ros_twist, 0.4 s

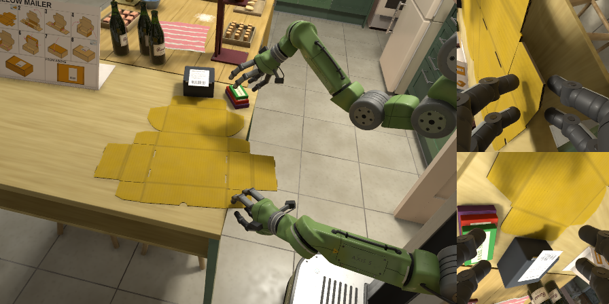R 620 -336 921, 60 10 -80, 46 77 45, 89, tips 18 -53 146, 18 52 147, -18 53 147, -18 -53 147. L 486 67 783, 70 -48 -52, -43 29 -85, 26, tips 18 21 147, 18 -21 146, -18 -20 146, -18 20 147. Base. Camera 401 626 1538, 18 -69 -70, -94 -33 9

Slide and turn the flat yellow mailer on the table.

right_twist: {linear: {x: -0.003, y: -0.083, z: 0.018}, angular: {x: -0.24, y: 0.10, z: 0.32}}
right_gripper: {position: 0.090}
right_thumb: {thumb_x: 0.000, thumb_y: 0.000, thumb_z: 0.000}
right_index: {index_x: 0.000, index_y: 0.000, index_z: 0.000}
right_middle: {middle_x: 0.000, middle_y: 0.000, middle_z: 0.000}
right_ring: {ring_x: 0.000, ring_y: 0.000, ring_z: 0.000}
left_twist: {linear: {x: 0.005, y: -0.007, z: 0.003}, angular: {x: -0.02, y: -0.02, z: -0.71}}
left_gripper: {position: 0.026}
left_thumb: {thumb_x: 0.000, thumb_y: 0.000, thumb_z: 0.000}
left_index: {index_x: 0.000, index_y: 0.000, index_z: 0.000}
left_middle: {middle_x: 0.000, middle_y: 0.000, middle_z: 0.000}
left_ring: {ring_x: 0.000, ring_y: 0.000, ring_z: 0.000}
cmd_vel: {linear: {x: 0.000, y: 0.000}, angular: {z: 0.000}}
